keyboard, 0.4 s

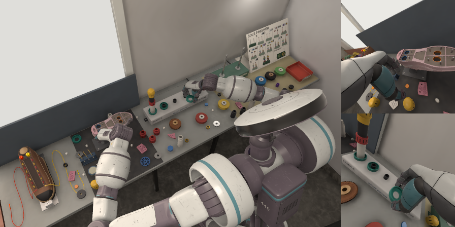R 142 1275 1044, 0 100 -1, -65 1 76, 49, tips 21 23 153, 34 92 155, 9 91 154. L -327 1241 686, 0 100 8, 96 2 -29, 65, tips 21 -15 153, 33 -101 155, 9 -101 155. Base. Camera 1403, 1 81 58, 100 -1 0

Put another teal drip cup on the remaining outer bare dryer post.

R> a19 f10 w52 e9 x14 L> a96 w1 i1 q7 x1
